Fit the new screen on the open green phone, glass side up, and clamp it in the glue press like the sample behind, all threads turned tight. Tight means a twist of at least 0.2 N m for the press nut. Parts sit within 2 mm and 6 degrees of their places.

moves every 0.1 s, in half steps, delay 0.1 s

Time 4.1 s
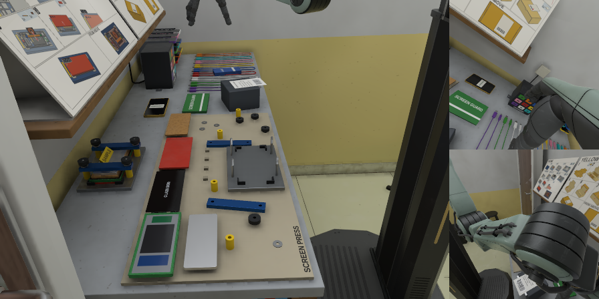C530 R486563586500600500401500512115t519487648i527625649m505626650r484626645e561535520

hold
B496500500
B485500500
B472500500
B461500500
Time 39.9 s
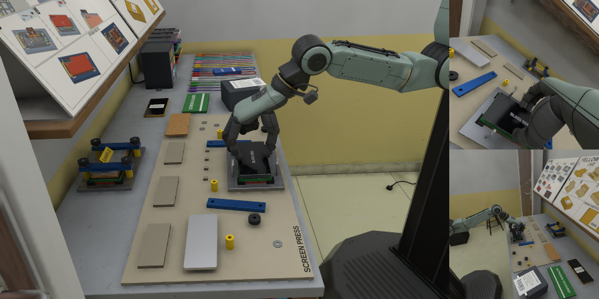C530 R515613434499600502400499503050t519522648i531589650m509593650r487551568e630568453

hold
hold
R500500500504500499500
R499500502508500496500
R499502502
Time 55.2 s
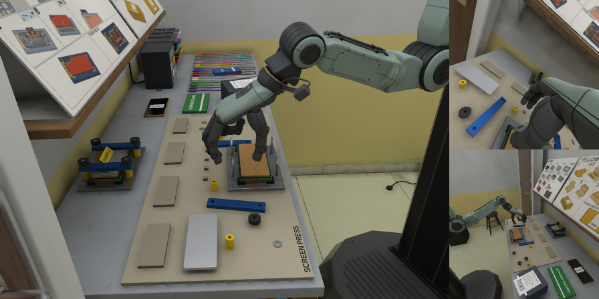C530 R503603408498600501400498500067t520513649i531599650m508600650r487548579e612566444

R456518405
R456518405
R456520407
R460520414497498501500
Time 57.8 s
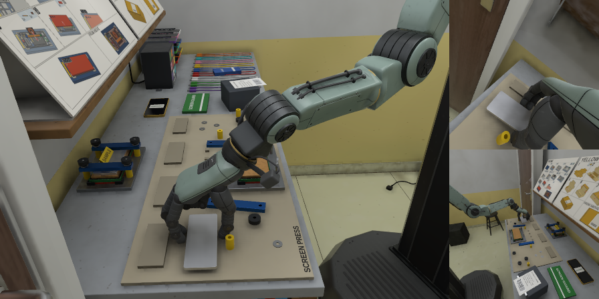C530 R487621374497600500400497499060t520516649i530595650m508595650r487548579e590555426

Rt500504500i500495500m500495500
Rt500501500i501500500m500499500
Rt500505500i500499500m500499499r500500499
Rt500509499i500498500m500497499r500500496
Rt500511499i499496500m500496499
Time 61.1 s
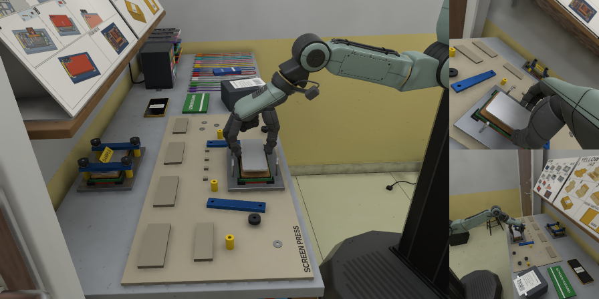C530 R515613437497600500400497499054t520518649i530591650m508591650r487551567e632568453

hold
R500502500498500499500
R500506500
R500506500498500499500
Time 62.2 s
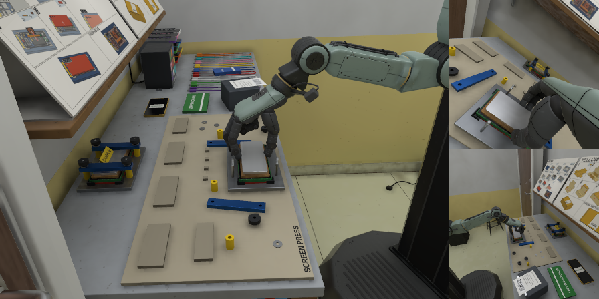C530 R515614437497600498400497499054t520518649i530591650m508591650r487551567e632568453

Rt500499500i500501500m500501500
hold
Rt501500500i500502500m500502500
Rt500499500
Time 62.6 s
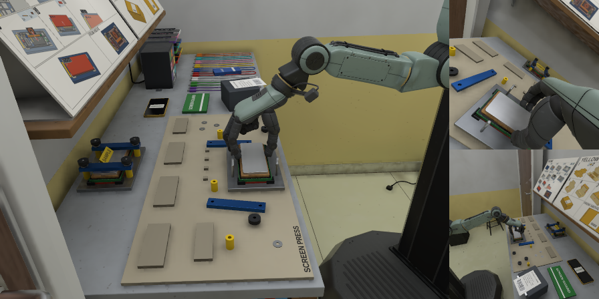C530 R515614437497600498400497499058t520516649i530593650m508593650r487551567e632568453

Rt500495500i500505500m500505500r500500501
Rt500495500i500507500m500507500r500498506
hold
Rt500499500r500499507
Rr500499507
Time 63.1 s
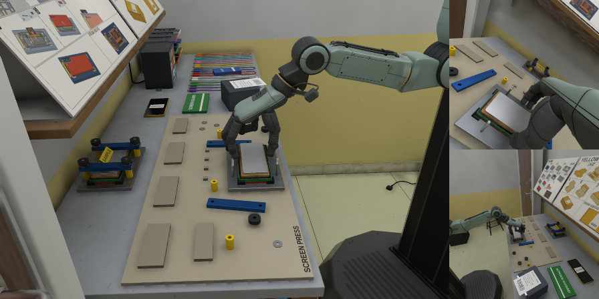C530 R515614437497600498400497499068t520512649i530599650m508599650r487549573e632568453

Rt500501500
Rr500500504
hold
hold
hold
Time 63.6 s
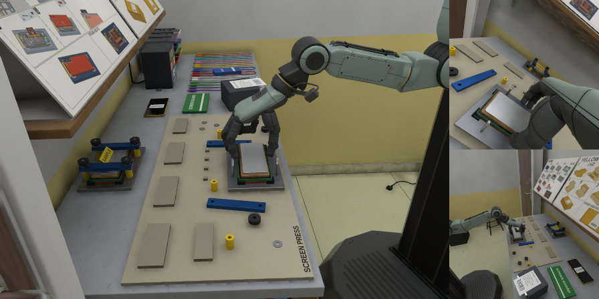C530 R515614437497600498400497499068t520512649i530600650m508600650r487549579e632568453

R500490500
R500478500
R500466500
R500460500
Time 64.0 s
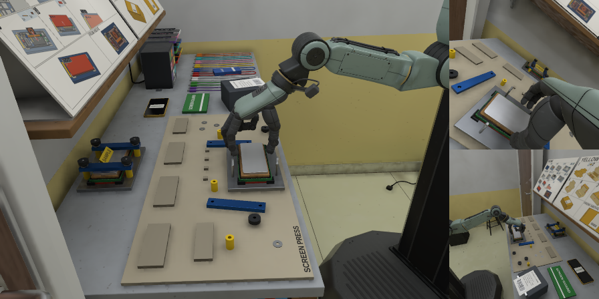C530 R515610437497600498400497499068t520513649i530600650m508600650r487549580e631568453

R500462500
R500470500
R498482499
hold
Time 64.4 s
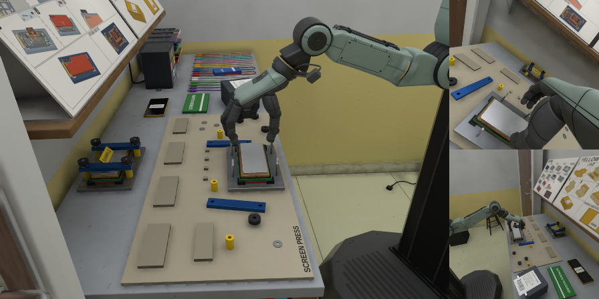C530 R515603437497600498400497499068t520513649i530600650m508600650r487549580e630568453

R500500500
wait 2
Rt500497500i499504501m499494498
Rt500490501i496512501m498478487
Rt500481500i494518500m498461467
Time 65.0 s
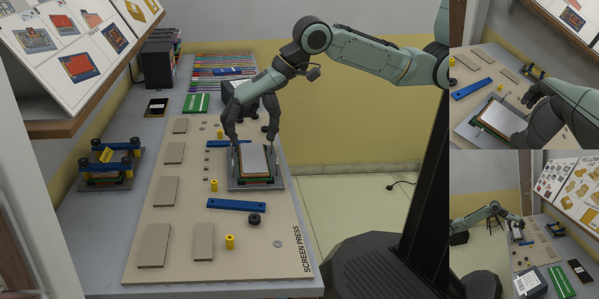C530 R515603437497600498400497499069t520511649i530602651m508596649r487549580e630568453

Rt500479499i492517499m500461453
Rt500484498i493513498m498476458
Ri493509497
Rm501498492
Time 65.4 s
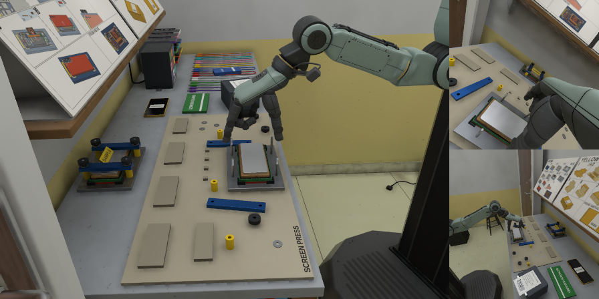C530 R515603437497600498400497499081t519488648i522623649m506553598r487549580e630568453

Ri499502499m501500494
Rt500501500i499499500
R499496497t500505501i499496500m501500496
R495492494500498500500t500508501i499493500
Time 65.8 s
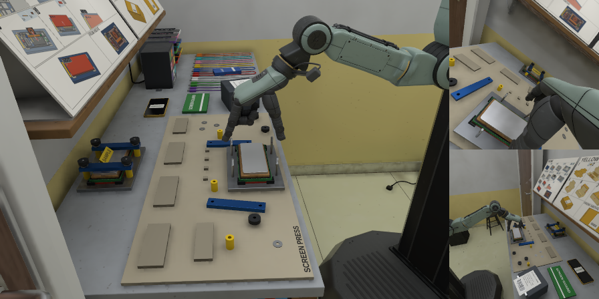C530 R515603437497600498400497499080t520487647i520620650m507553591r487549580e630568453

R492492491500494500500t500510501i500493499
R488494490500490500500t500511500
R487496488500486500500t500511500i500495499
R486496485499484502500t500511500i500493500
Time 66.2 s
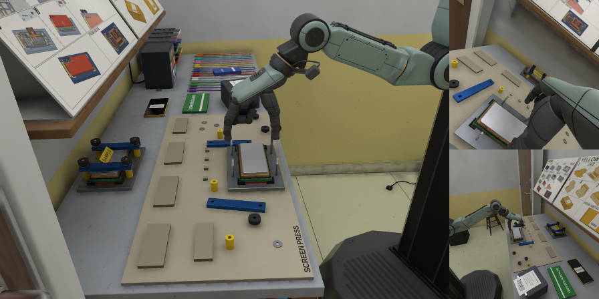C530 R513602436497600498400497495063t520498649i520609650m508552590r487549580e627568453

R484496485499482502500t500511500i500491500
R484496483500478500500t500511500i500489500
R483496482498476499500t500511500i500489500
R481498481497476501500t500510500i500489500
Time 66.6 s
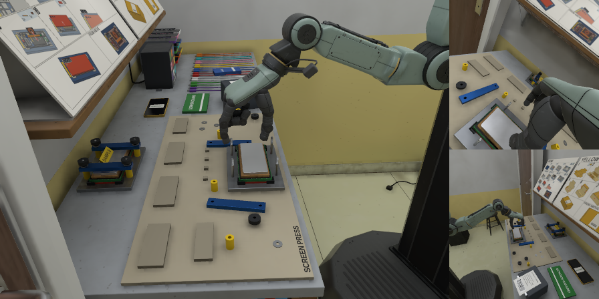C530 R510601432497600498402497480045t520512649i520600650m508552590r487549580e623568452

R481498481499476502500t500509500i500489500
R484498483500476500500t500509500i500489500
R484498483500476500500t500509500i500495500
R484500485499478502500t500509500i500495500
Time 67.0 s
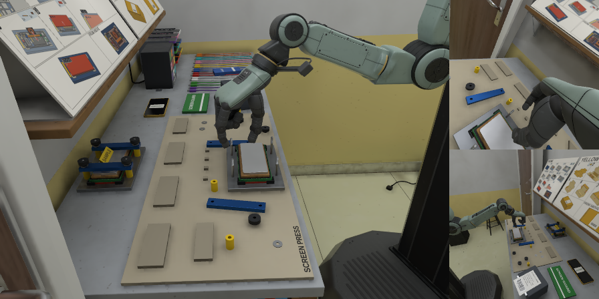C530 R506600427497600497409496460024t520525649i520585650m508552590r487549580e615567452

R482500484499476502500t500500499i500496499
R483500482500476500500t501507498i502486497m500500497r500500498
R483500482500476500500t500501500i500498500m500501500r500499500
R484502483499476502500t500502500i500499500r500499500
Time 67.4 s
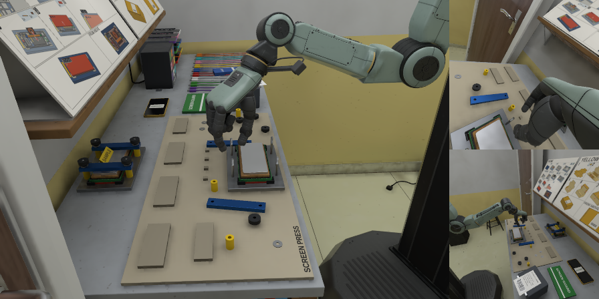C530 R502601423497600497418496443013t520532648i521576649m508552588r487549579e608565452

R484502483499476502500t500510498i501492498m500500499r500500498
R484502483500476500500t500500501i500502501m500500501r500501501
R482504484500476500500t500503500i500498500m500499500r500501500
R482508484497478501500t500495502i499507502m500500502r500500502
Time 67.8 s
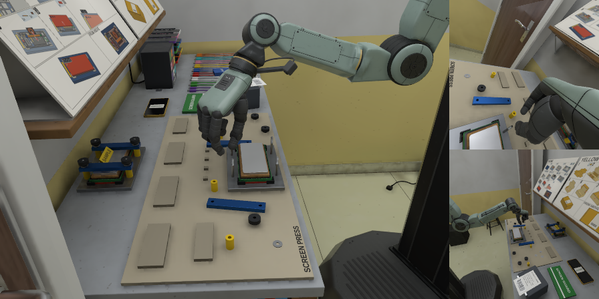C530 R499601420497600497428496430006t520537647i521572648m508553588r487548578e602564451

R483510482497478501500
R483510482500478500500
R486514485502478501500t500499500
R487516488499480502500
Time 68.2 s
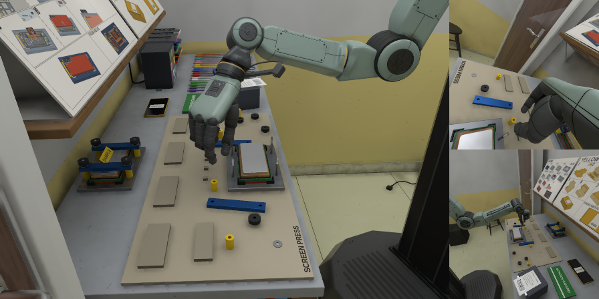C530 R494604416498600496444495418014t520533649i521579650m508553590r487548580e593560451

R491520489499488502500
R494522492500494500500
R495520494
R495518496
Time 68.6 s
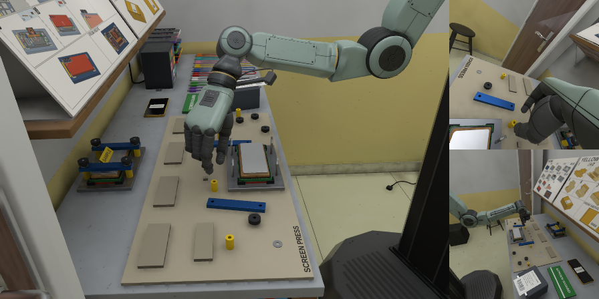C530 R492608413498600495451495413014t520533649i521579650m508553590r487548580e589559450

R499516497
R500512500
hold
R500502500
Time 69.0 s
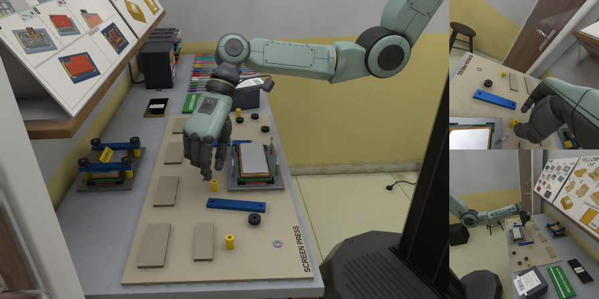C530 R492611413498600495451495413014t520533649i521579650m508553590r487548580e589559450

hold
hold
R500510500
R500522500
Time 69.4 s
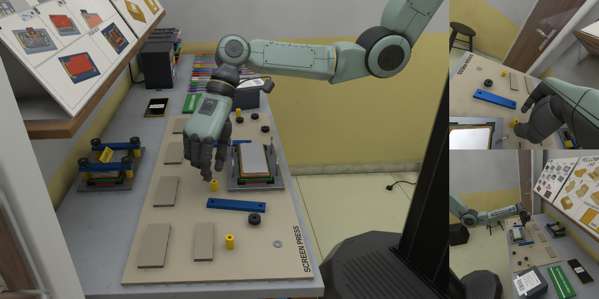C530 R492612413498600495451495413014t520533649i521579650m508553590r487548580e589559450

R500528500
R500526500
R500520500
R500514500
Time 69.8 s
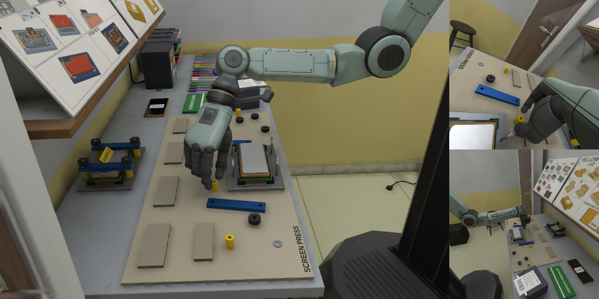C530 R492618413498600495451495413014t520533649i521579650m508553590r487548580e589559450

hold
hold
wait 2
Rt499504500i500496500
Rt500506500i501494500
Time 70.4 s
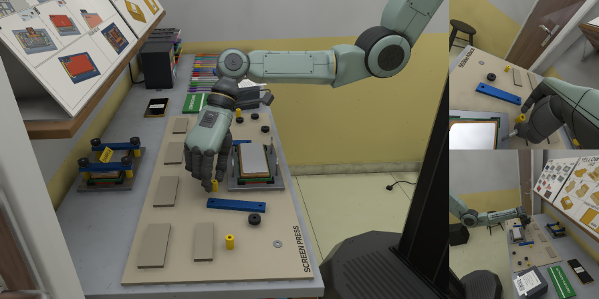C530 R492619413498600495451495413014t520533649i521579650m508553590r487548580e589559450

hold
Rt500505500i501494500
Rt500504500i500495500
Rt500504500i500495500
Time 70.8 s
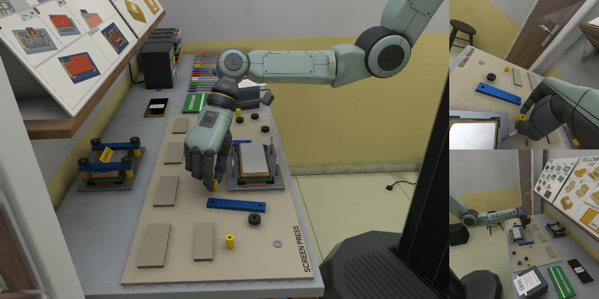C530 R492619413497600495451495413005t520538649i522573650m508553590r487548580e589559450

Rt500502499i500497499m500500499
Rt500505498i501494498m500500497r500500498
Rt500506498i501494498m500499496r500500496
Rt500508498i501493498m500500496
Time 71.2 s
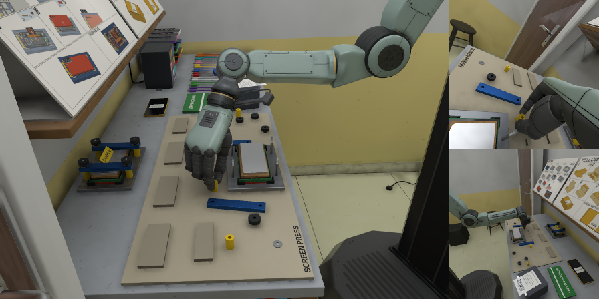C530 R492619413497600495451495413003t520539649i521570650m508553589r487548580e589559450

Rm500500496r500500496
Rm500500496r500500497
Rm500500496r500500497
R500494500m500500496r500500497
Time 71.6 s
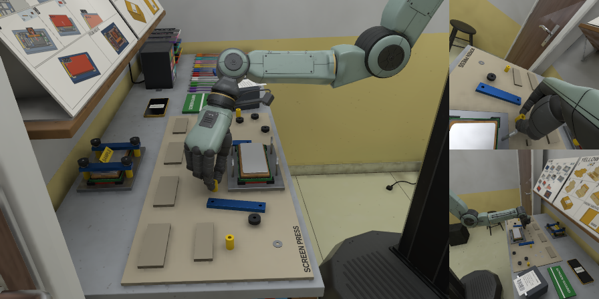C530 R492619413497600495451495413002t519540648i521570650m508553583r487548574e589559450

R502486501
R505474504500494500500m500500497r500501497
R510464507500486500500
R513458512500476500500
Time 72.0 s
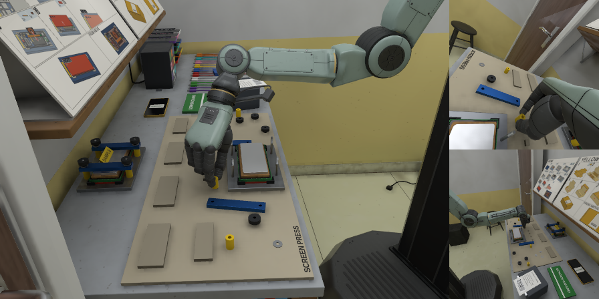C530 R492614414497600495454495411002t519540648i521570650m508553579r487549571e589559451

R518456516500466500500m500501499r500502499
R522454517500458500500
R523454520501456498500
R525458520501460498500
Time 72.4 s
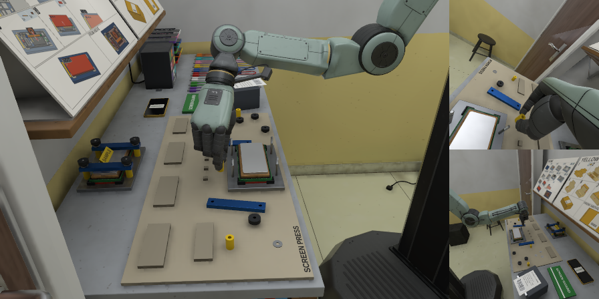C530 R496606416497600495475494403002t519540648i521570650m508554578r487551569e586557452

R528468523501466498500
R524488518501478498500
R513510510499490497500
R505518504
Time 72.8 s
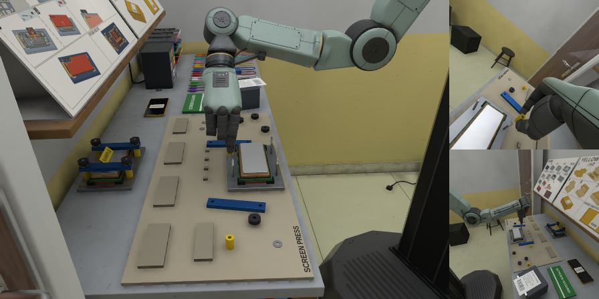C530 R502599421499600495500495400002t519540648i521570650m508554578r487551569e583556454

R500510500501500498500
hold
hold
hold
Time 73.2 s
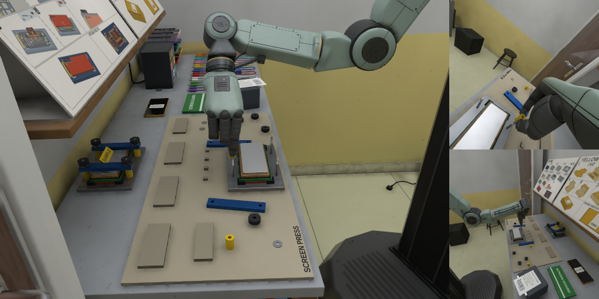C530 R503602421500600494501494400002t519540648i521570650m508554578r487551569e583556454

R501502503498500499500
R501506503
R499508502498500499500
R500506500
R500506500
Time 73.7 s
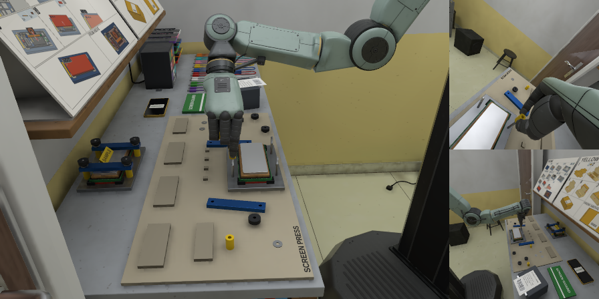C530 R503603422500600493501493400002t519540648i521570650m508554578r487551569e582556454

R500506500
R500506500
R500506500
hold
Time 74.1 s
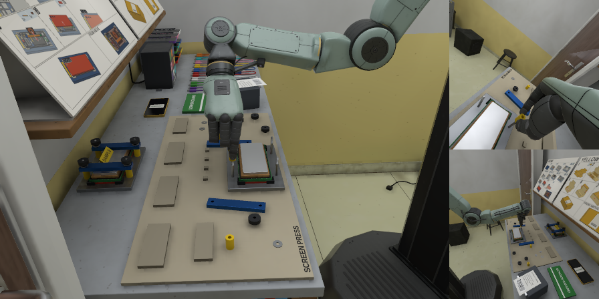C530 R503604422500600493501493400002t519540648i521570650m508554578r487551569e583556454

hold
hold
R500512500
R502526501
